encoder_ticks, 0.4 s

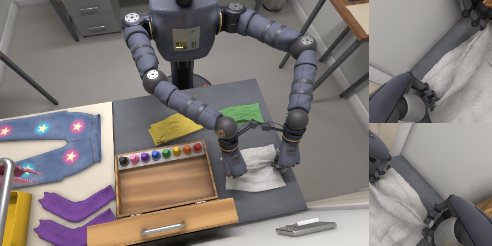R joints 94 -9 -86 38 70 -64 34, 714 99 74, 0 0 -100, 96 28 0, 0, tips 17 38 122, 22 57 124, 3 46 124, -10 43 56, -22 42 51. L joints 98 44 -104 72 85 -49 23, 704 290 25, 0 0 -100, -99 16 0, 0, tips 13 -49 121, 24 -55 126, 6 -62 123, -10 -43 56, -22 -42 51. Torso joints 517. Base. Camera 855 -103 863, -41 5 -91, 14 99 -1
3117,1948,1071,2477,2843,1322,2437,0,17,38,122,22,57,124,3,46,124,-10,43,56,-22,42,51,3165,2550,866,2864,3011,1487,2305,0,13,-49,121,24,-55,126,6,-62,123,-10,-43,56,-22,-42,51,517,0,0,2048

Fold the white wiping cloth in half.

3117,1948,1071,2477,2843,1322,2437,0,18,53,117,22,52,122,5,38,119,-10,43,55,-21,41,51,3175,2551,874,2860,3019,1471,2295,0,18,-65,113,20,-40,120,6,-57,121,-11,-42,57,-21,-41,51,517,0,0,2048
